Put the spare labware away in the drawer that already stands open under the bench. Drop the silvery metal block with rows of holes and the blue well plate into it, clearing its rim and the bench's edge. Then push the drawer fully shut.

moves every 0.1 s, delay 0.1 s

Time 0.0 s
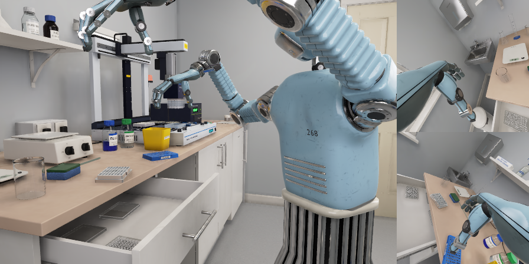C507 R479510529500600500410500456108t516523626i525655627m507655627r489656622l472656603e552520574 L459475413500600500590500544108t516477626i525345627m506345627r489344622l472344603e544458381

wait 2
Re502499500 L500501500e500498499
R500501500e504497501 Le501496498
Re506496501 Le501494497
Re507495501 L501501499e501493496
Re508494501 Le502492496
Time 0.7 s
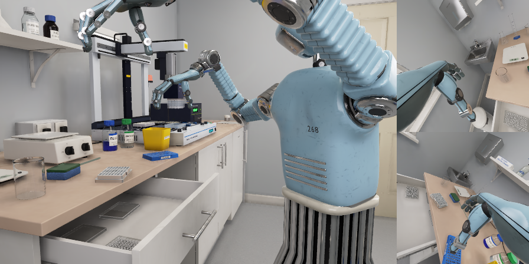C507 R479510529500600500410500456108t516523626i525655627m507655627r489656622l472656603e554519574 L459475413500600500590500544108t516477626i525345627m506345627r489344622l472344603e544457381

Re509494501 Le502491496
Re509493500 Le501490496
Re510492500 Le501489496
Re510492500 Le502489496
Re509492499 Le502489497
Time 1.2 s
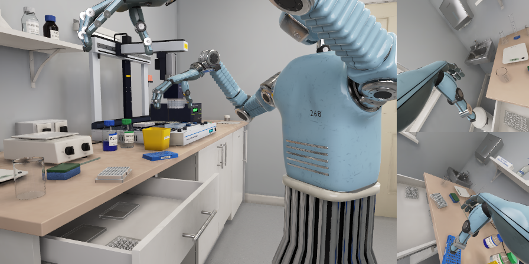C507 R479510529500600500410500456108t516523626i525655627m507655627r489656622l472656603e559515575 L459475413500600500590500544108t516477626i525345627m506345627r489344622l472344603e545451379

Re509492499 Le501489497
R501499499e508493499 L501499500e501490497
Re507494499 L501499500e501492498
Re505495499 Le501494499
R500499500e504497499 Le500495499
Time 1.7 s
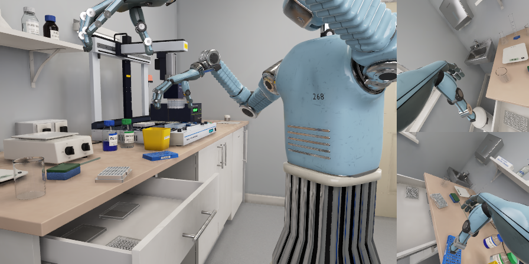C507 R479510529500600500410500456108t516523626i525655627m507655627r489656622l472656603e563511574 L459475413500600500590500544108t516477626i525345627m506345627r489344622l472344603e546446377

Re501499499 L500499500
R501499500
hold
hold
hold
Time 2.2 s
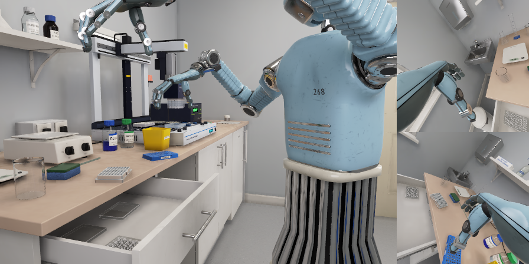C507 R479510529500600500410500456108t516523626i525655627m507655627r489656622l472656603e564510574 L459475413500600500590500544108t516477626i525345627m506345627r489344622l472344603e546445377

hold
Rt500497499i500504498m500502499r500501500
Rt500494498i500509495m500507496r500504498l500502498
Rt500489495i500512492m500511493r500509494l500505495
Rt500488494i500510493m500512492r500512492l500509491
Rr500511493l500509491
Rt500497497i500503498r500506496l499507492
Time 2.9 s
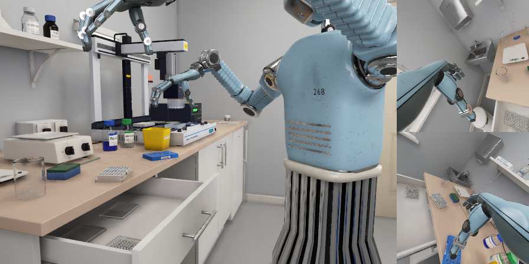C507 R479510529500600500410500456108t516513622i525667620m507666620r489665617l472660599e564510574 L459475413500600500590500544108t516477626i525345627m506345627r489344622l472344603e546444377

Rt500498498
hold
Rt501509503l500501499
hold
Rt501509503
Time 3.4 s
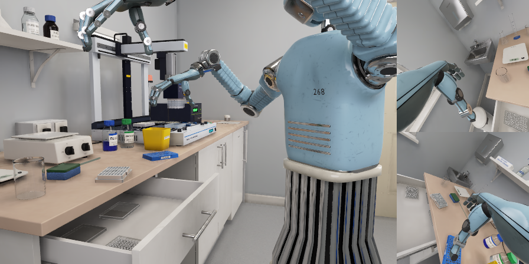C507 R479510529500600500410500456108t517515621i525670618m507670618r488671613l471667591e564510574 L459475413500600500590500544108t516477626i525345627m506345627r489344622l472344603e546444377

Rt501509503
Rt501509503
Rt501509502
Rt501508502
Rt501508501
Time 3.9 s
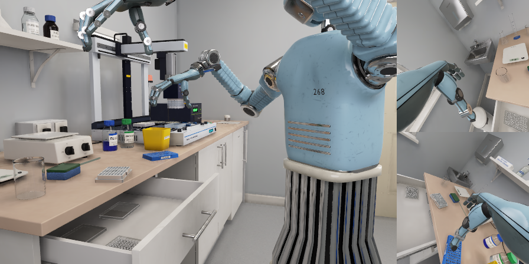C507 R479510529500600500410500456108t518529626i525670618m507670618r488671613l471667591e564510574 L459475413500600500590500544108t516477626i525345627m506345627r489344622l472344603e546444377

Rt501509501
Rt501509501
Rt501510501
Rt501510501
Rt501510500
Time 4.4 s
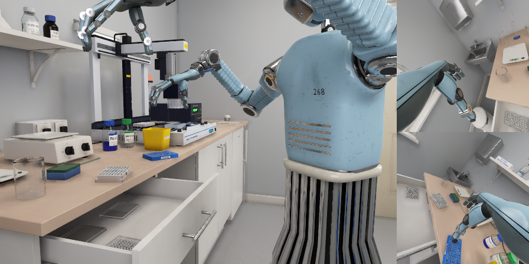C507 R479510529500600500410500456108t520544628i525670618m507670618r488671613l471667591e564510574 L459475413500600500590500544108t516477626i525345627m506345627r489344622l472344603e546444377

R499502497500501500500t501509500
R494506491500502500500t501508500
R489512484501504499500
R483519476502506498500
R478523469502507498500
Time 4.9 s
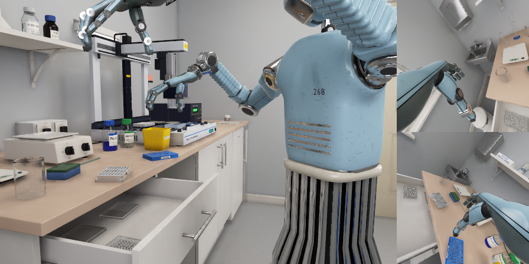C507 R476514524502600501408502460098t521556628i525670618m507670618r488671613l471667591e562509574 L459475413500600500590500544108t516477626i525345627m506345627r489344622l472344603e546444377

R476525466501508499500
R476527465501509499500
R476527464501509499500
R475527463501509499500
R475527464501509499500
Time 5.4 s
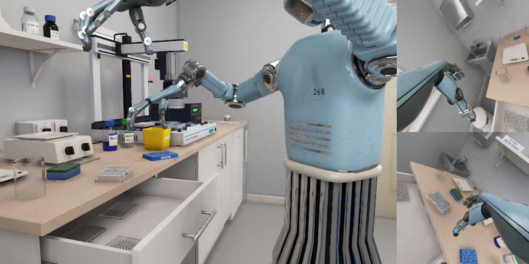C507 R462529505507600504403507476097t521556628i525670618m507670618r488671613l471667591e544502571 L459475413500600500590500544108t516477626i525345627m506345627r489344622l472344603e546444377

R474527466501509499500e454503473
R474527466501509499500e457520466
R475526465501509499500
R477525466501508499500
R481522469501507499500
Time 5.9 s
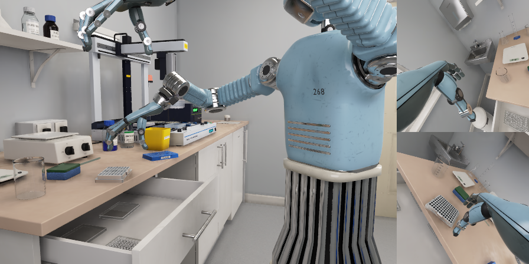C507 R448544487511599505401512493097t521556628i525670618m507670618r488671613l471667591e519506555 L459475413500600500590500544108t516477626i525345627m506345627r489344622l472344603e546444377

R486516477501505499500
R491510486501503500500
R496504494
R499501498
hold
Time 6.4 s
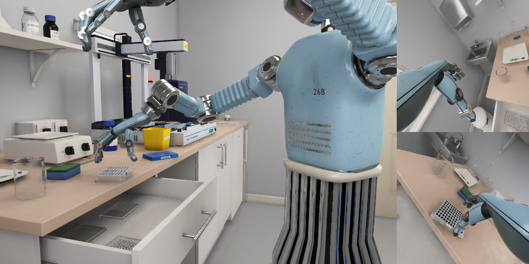C507 R443550478513599506401513501097t521556628i525670618m507670618r488671613l471667591e510514542 L459475413500600500590500544108t516477626i525345627m506345627r489344622l472344603e546444377

hold
R500507500
R500516500
R500521499
R499520499
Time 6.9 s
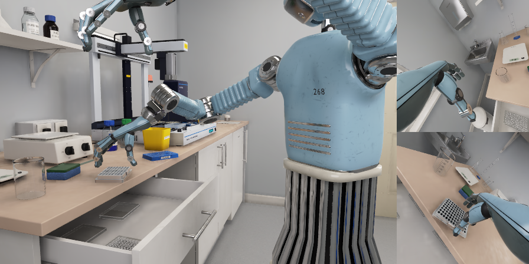C507 R442555478513599506401513500097t521556628i525670618m507670618r488671613l471667591e511516542 L459475413500600500590500544108t516477626i525345627m506345627r489344622l472344603e546444377

R500515500
R500510500
R500505500
hold
hold
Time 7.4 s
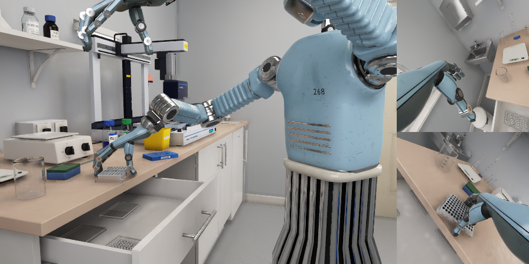C507 R442561478513599506401513500097t521556628i525670618m507670618r488671613l471667591e513519541 L459475413500600500590500544108t516477626i525345627m506345627r489344622l472344603e546444377

R501502500
R501503500
hold
hold
R500502500t501508499
Rt501510500
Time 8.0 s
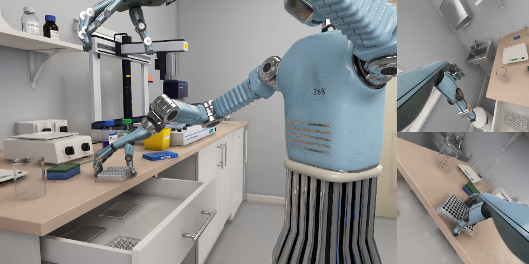C507 R442562478512599506401512500098t521556628i525670618m507670617r488671613l471667591e513520541 L459475413500600500590500544108t516477626i525345627m506345627r489344622l472344603e546444377

Rt502517498
Rt502516498
Rt502516497 L500500500
Rt502516496
Rt502516495
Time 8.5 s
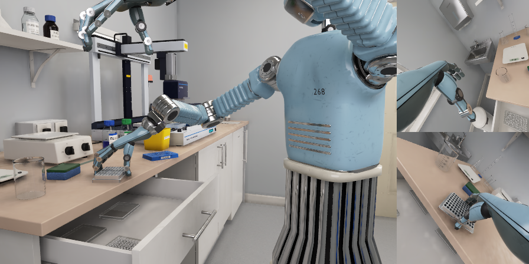C507 R442562478511599506401511500082t523574627i525672617m507672616r488671613l471667591e513520541 L459475413500600500590500544108t516477626i525345627m506345627r489344622l472344603e546444377

Rt502516495i500497502
Rt501516495i500495503
Rt501516495r500499501
hold
Rt501516494i500493505
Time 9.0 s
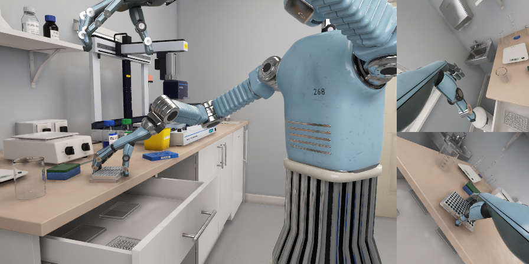C507 R442562478512599506401512500079t525581625i525676614m506676615r488674611l471667591e513520541 L459475413500600500590500544108t516477626i525345627m506345627r489344622l472344603e546444377

R500499500499500499500
R500491500
R500482500500499499500
R499477499500493500500
R501477498500487501500
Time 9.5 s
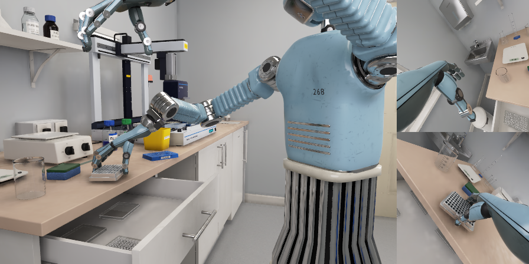C507 R442559478514599506401514500079t526582625i525677614m506677615r488674611l471667591e512518541 L458475413500600500590500544108t516477626i525345627m506345627r489344622l472344603e546444377

R504480499500484501500
R509483498499483500500
R513488497499483500500
R517492496499483501500e510486518
R519496496500483501500e510487517
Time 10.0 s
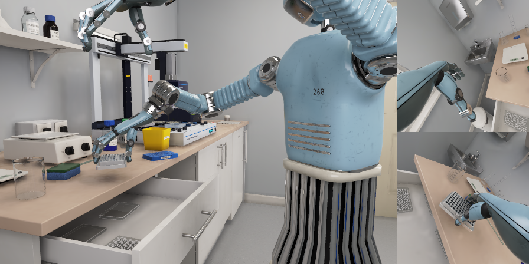C507 R445550477512599510406514470079t526582625i525677613m506677615r488674611l471667591e515510549 L459475413500600500590500544108t516477626i525345627m506345627r489344622l472344603e546444377

R518498496500483501500e510488515
R518500495499483500500
R519499495499483500500
R519499496499483500500
R519500496499483500500
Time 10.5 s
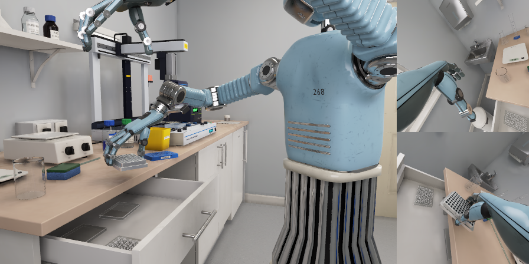C507 R455550475507599513421513440079t526582625i525677613m506677615r488674611l471667591e520503557 L459475413500600500590500544108t516477626i525345627m506345627r489344622l472344603e546444377

R518500496499483500500
R518500496500483500500
R518499496500484500500
R519500496499484500500
R518500496499484500500
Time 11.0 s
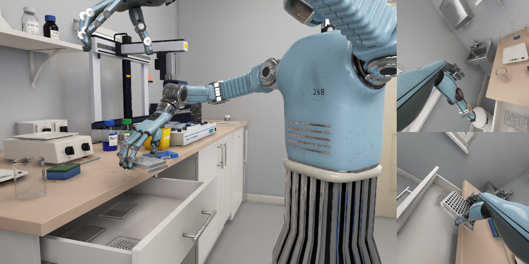C507 R465551473503599515445514418079t526582625i525677613m506677615r488674611l471667591e523497561 L459475413500600500590500544108t516477626i525345627m506345627r489344622l472344603e546444377

R516500496499485500500
R512499497499489499500
R508499498500493499500
R505498499500496500500
hold
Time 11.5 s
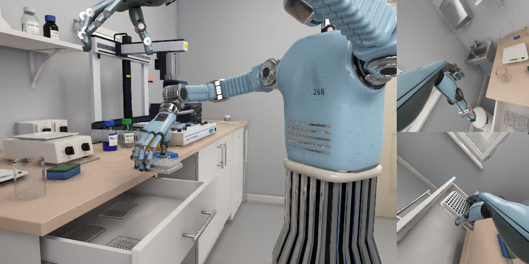C507 R472551471499599515467514407079t526582625i525677613m506677615r488674611l471667591e524496562 L459475413500600500590500544108t516477626i525345627m506345627r489344622l472344603e546444377

hold
hold
R498508500499499499500
R496518500
R496530500499498500500
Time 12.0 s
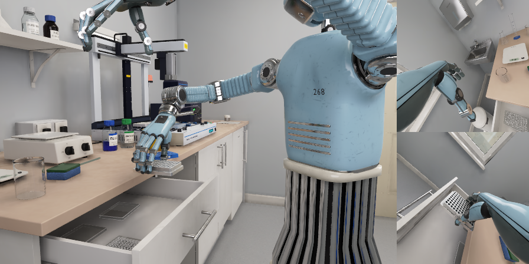C507 R472554471500599515469514406079t526582625i525677613m506677615r488674611l471667591e524497562 L459475413500600500590500544108t516477626i525345627m506345627r489344622l472344603e546444377

R497539500
R499546500
R500548500
R501548500
R501545500
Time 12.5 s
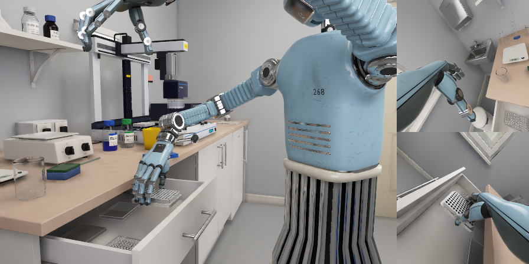C507 R471579471500599515470514406079t526582625i525677613m506677615r488674611l471667591e525511558 L459475413500600500590500544108t516477626i525345627m506345627r489344622l472344603e546444377

R501536500
R501526500
R501517499
R501511499
R500504500
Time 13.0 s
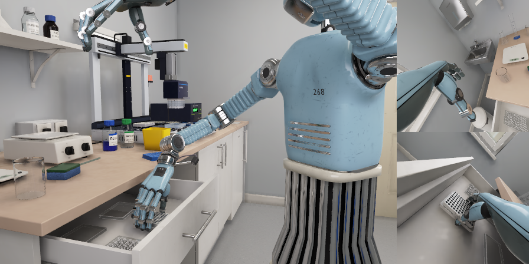C507 R471596471499599514470514405079t526582625i525677613m506677615r488674611l471667591e528522553 L459475413500600500590500544108t516477626i525345627m506345627r489344622l472344603e546444377

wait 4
R501498499
hold
hold
hold
Rt499493501i500500499m500500501r500500501
Ri500500499m500500501r500500501
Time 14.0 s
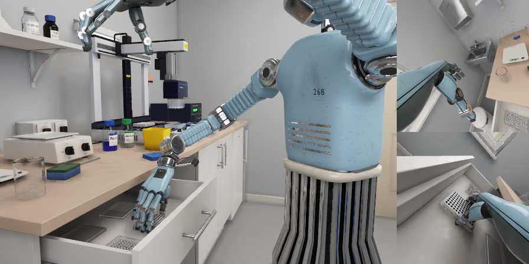C507 R471597471499599514470513406079t526582625i525677613m506677615r488674611l471667591e528523553 L459475413500600500590500544108t516477626i525345627m506345627r489344622l472344603e546444377

Rt499493501i500500501m500499500r500499500
Rt500496500i500500501m500500499r500500499
R501501501t500498500
hold
hold
hold
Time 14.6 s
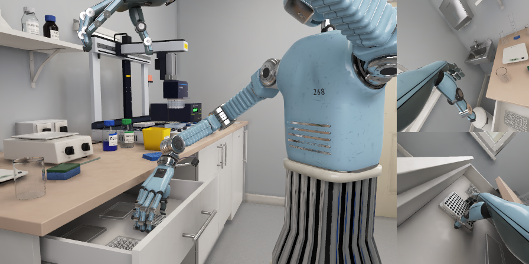C507 R471596471499599514470513405087t525573626i525677614m506677614r488674611l471667591e528523553 L459475413500600500590500544108t516477626i525345627m506345627r489344622l472344603e546444377

R500500500
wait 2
R500490498
R500478497
R500465498t499494501
R500456499t499489502
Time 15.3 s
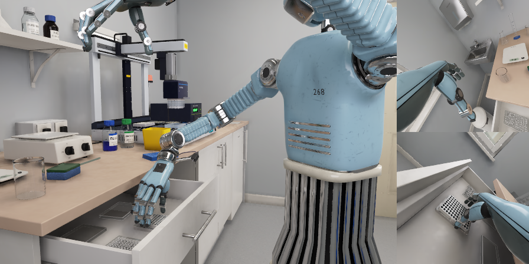C507 R471590471499599514470513405088t525573626i525677614m506677614r488674611l471667591e527521554 L459475413500600500590500544108t516477626i525345627m506345627r489344622l472344603e546444377

R500451500500501500500t499488501
R500452500500504500500t499491501
R500457500500510500500t499494500
R500463500499516499500
R500465500499518499500t500498500
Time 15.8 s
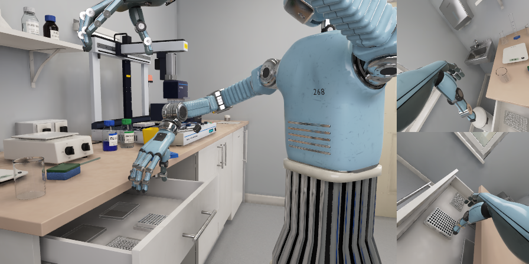C507 R471565471500599514460513409102t523559628i525677614m506677614r488674611l471667591e525507560 L459475413500600500590500544108t516477626i525345627m506345627r489344622l472344603e546444377

R500465500499518500500
R500465499498518500500t500499500
R500466500498518499500
R500466501499518499500
R500466503499518500500
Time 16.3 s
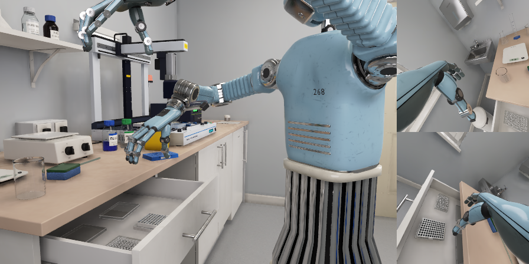C507 R471545471505599510431511429104t523557628i525677614m506677614r488674611l471667591e526500562 L459475413500600500590500544108t516477626i525345627m506345627r489344622l472344603e546444377

R500467508499518500500
R500470515499517499500
R499478523499517499500
R499486529499518499500
R499492533500518499500
